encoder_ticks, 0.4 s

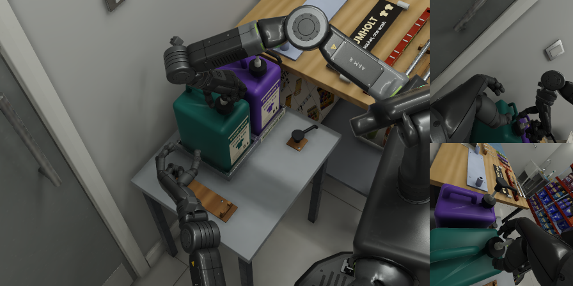R joints 122 14 -131 59 121 -109 168, 554 -229 283, 1 1 -100, -73 -68 -2, 53, tips 10 11 124, 26 79 126, 6 81 126, -10 42 57, -22 41 52. L joints 51 35 -51 109 24 -19 120, 562 -13 330, 13 -99 0, -99 -13 0, 50, tips 15 -14 124, 24 -79 126, 6 -80 126, -10 -40 66, -21 -39 60. Torso joints 189. Base. Camera 127 541 1397, 29 -47 -83, -91 -41 -8
3431,2209,554,2724,3424,804,3965,53,10,11,124,26,79,126,6,81,126,-10,42,57,-22,41,52,2631,2447,1463,3284,2321,1835,3414,50,15,-14,124,24,-79,126,6,-80,126,-10,-40,66,-21,-39,60,189,0,0,2048

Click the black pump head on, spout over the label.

3520,2214,564,2800,3350,793,3788,58,14,10,124,24,83,126,6,83,125,-10,41,64,-22,40,57,2627,2446,1461,3279,2319,1840,3413,50,15,-14,124,24,-79,126,6,-79,125,-10,-40,66,-21,-39,60,191,0,0,2048
